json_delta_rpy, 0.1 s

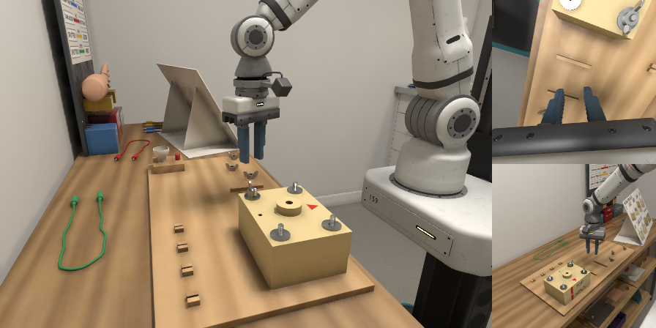R 487 -56 118, 0 1 -100, 93 37 0, 28. Camera 692 521 328, -30 -89 -35, -95 32 0

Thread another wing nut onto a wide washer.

{"arm": {"position": {"x": -6.9, "y": -20.3, "z": -8.1}, "rotation": {"roll": -0.1, "pitch": 0.1, "yaw": 9.6}}}
